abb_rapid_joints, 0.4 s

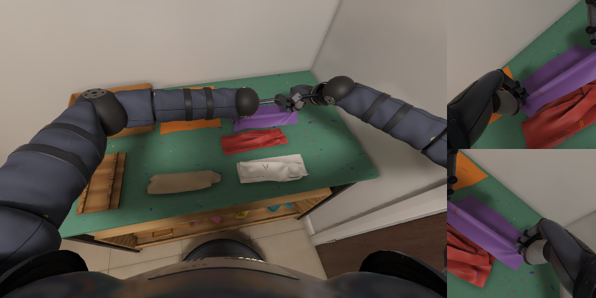R joints 59 52 -73 94 50 -48 37, 618 -248 880, 6 5 -100, 97 22 6, 0, tips 14 49 120, 22 52 125, 2 54 126, -12 47 122, -28 49 109. L joints 73 7 -95 83 33 -79 93, 586 -59 879, 7 -3 -100, -99 -12 -7, 0, tips 15 -48 121, 23 -55 127, 4 -54 126, -12 -47 121, -27 -49 109. Torso joints 713. Base. Head 0 58. Camera 119 0 1410, 53 0 -85, 0 -100 0
T_ROB_R: MoveAbsJ [59.2,52.4,-72.6,93.7,49.7,-47.6,37.0], vmax, fine, tool0;
T_ROB_R: g_MoveTo 0.0;
T_ROB_R: Set_thumb [14.2,49.0,120.3];
T_ROB_R: Set_index [21.9,52.0,125.1];
T_ROB_R: Set_middle [2.2,54.1,125.7];
T_ROB_R: Set_ring [-12.3,47.4,121.6];
T_ROB_R: Set_little [-27.8,49.2,109.2];
T_ROB_L: MoveAbsJ [73.2,6.9,-94.6,83.2,32.7,-78.8,92.8], vmax, fine, tool0;
T_ROB_L: g_MoveTo 0.0;
T_ROB_L: Set_thumb [15.4,-48.3,121.1];
T_ROB_L: Set_index [23.4,-54.9,126.7];
T_ROB_L: Set_middle [3.8,-54.2,125.8];
T_ROB_L: Set_ring [-12.4,-46.8,121.4];
T_ROB_L: Set_little [-27.3,-48.6,109.4];
Set_torso [713.2];
Set_base [0.0,0.0,0.0];
Set_head [0.1,58.1];

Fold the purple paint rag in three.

T_ROB_R: MoveAbsJ [60.2,50.4,-72.6,90.7,50.9,-47.9,35.3], vmax, fine, tool0;
T_ROB_R: Set_thumb [18.9,68.1,109.5];
T_ROB_R: Set_index [19.6,36.4,117.7];
T_ROB_R: Set_middle [4.1,44.4,120.3];
T_ROB_R: Set_ring [-12.3,47.7,121.6];
T_ROB_R: Set_little [-27.7,49.2,109.2];
T_ROB_L: MoveAbsJ [73.4,6.5,-93.8,80.1,33.8,-77.0,90.4], vmax, fine, tool0;
T_ROB_L: g_MoveTo 0.6;
T_ROB_L: Set_thumb [18.4,-70.2,109.0];
T_ROB_L: Set_index [19.4,-34.1,117.4];
T_ROB_L: Set_middle [4.4,-45.1,121.1];
T_ROB_L: Set_ring [-12.4,-47.2,121.4];
T_ROB_L: Set_little [-27.1,-49.0,109.4];
Set_base [0.1,0.0,0.0];
Set_head [0.2,58.0];
